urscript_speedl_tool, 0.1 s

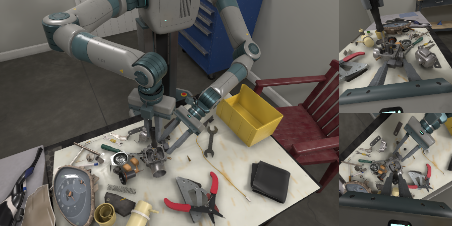R -47 607 464, 0 100 0, 94 0 -35, 19. L -13 766 525, -68 52 -51, -60 -1 80, 54. Camera 815, 0 74 68, 100 -1 0

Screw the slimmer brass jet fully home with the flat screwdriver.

speedl(in_tool([-0.004, 0.006, -0.004, -0.02, -0.02, 0.70]), a=5) # right
rq_move(255) # right
speedl(in_tool([0.000, 0.000, 0.000, 0.00, 0.00, 0.00]), a=5) # left
rq_move(159) # left
